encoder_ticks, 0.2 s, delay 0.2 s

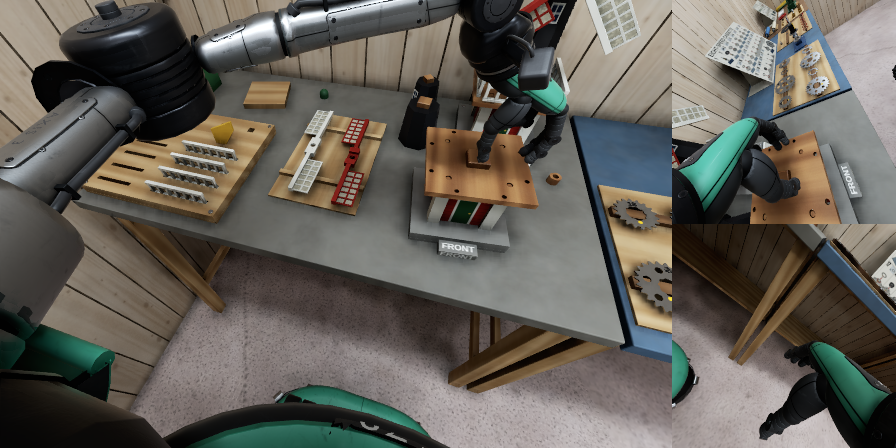R joints -54 5 40 109 78 -41 -63, 115 -448 669, 1 1 -100, 100 0 1, 96, tips 15 -12 123, 21 106 124, 4 106 125, -13 107 122, -28 104 102. L joints 92 17 -83 82 89 -59 -5, 513 -109 1014, -1 0 -100, -36 93 0, 51, tips 15 -14 124, 23 -80 125, 6 -80 125, -10 -40 66, -21 -39 60. Torso joints 271. Base. Head 17 49. Camera 116 25 1315, 55 19 -81, 29 -96 -3
1439,2107,2507,3286,2937,1581,1327,96,15,-12,123,21,106,124,4,106,125,-13,107,122,-28,104,102,3098,2236,1108,2980,3064,1375,1992,51,15,-14,124,23,-80,125,6,-80,125,-10,-40,66,-21,-39,60,271,0,0,2048,2244,2603

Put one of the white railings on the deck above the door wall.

1438,2106,2507,3287,2936,1581,1326,96,15,-12,123,21,106,124,4,106,125,-13,107,122,-28,104,102,3105,2276,1118,3020,3065,1362,2008,35,15,-24,124,23,-69,125,6,-70,125,-10,-40,66,-21,-39,60,271,0,0,2048,2242,2602
